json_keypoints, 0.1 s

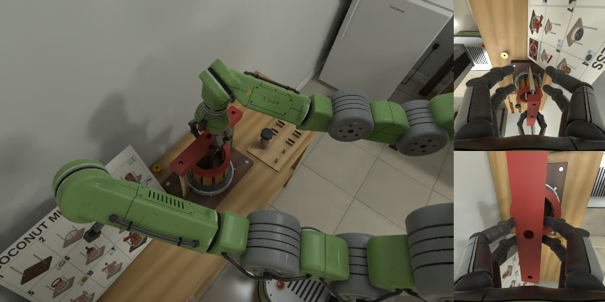R 602 104 251, 14 -2 -99, -99 -1 -14, 38, tips 18 -26 146, 18 27 146, -18 27 146, -18 -26 146. L 573 383 294, 10 -26 -96, 99 2 10, 50, tips 19 33 147, 18 -33 146, -18 -32 147, -18 33 146. Base. Camera 291 466 928, 30 -45 -84, -78 -62 5
{"right": {"points": [584.5, 106.2, 369.8, 630.4, 104.1, 255.3, 573.3, 103.6, 247.0], "thumb": [18.4, -26.2, 145.8], "index": [18.4, 27.5, 145.8], "middle": [-18.4, 27.4, 145.7], "ring": [-18.4, -26.3, 145.8]}, "left": {"points": [560.6, 414.0, 409.0, 607.7, 383.9, 297.1, 537.9, 382.3, 290.2], "thumb": [18.7, 33.4, 146.5], "index": [18.4, -32.8, 146.5], "middle": [-18.4, -32.4, 146.6], "ring": [-18.4, 33.1, 146.5]}, "base": [0.0, 0.0, 0.000]}

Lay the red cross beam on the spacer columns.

{"right": {"points": [585.5, 104.9, 356.0, 623.8, 103.8, 240.3, 581.5, 103.5, 234.1], "thumb": [18.4, 4.0, 132.4], "index": [18.4, -15.7, 124.3], "middle": [-18.4, -15.6, 124.4], "ring": [-18.4, 15.9, 124.3]}, "left": {"points": [560.5, 414.0, 409.1, 607.5, 383.9, 297.3, 538.0, 382.3, 290.3], "thumb": [18.7, 33.1, 146.5], "index": [18.4, -33.1, 146.5], "middle": [-18.4, -32.8, 146.7], "ring": [-18.4, 33.4, 146.5]}, "base": [0.0, -0.1, 0.000]}
